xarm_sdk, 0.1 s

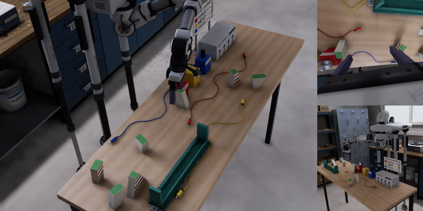R 625 -285 182, -5 -15 -99, 14 -98 14, 110. Base. Camera 1175 -1479 1296, -35 66 -67, 91 42 -6
arm.set_servo_cartesian([624.6, -285.4, 182.4, 171.9, 4.2, 7.6])
arm.set_gripper_position(850)
base.move(0.0, 0.0, 0.0)

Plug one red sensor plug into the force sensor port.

arm.set_servo_cartesian([636.7, -281.4, 161.0, 173.1, 6.0, 26.5])
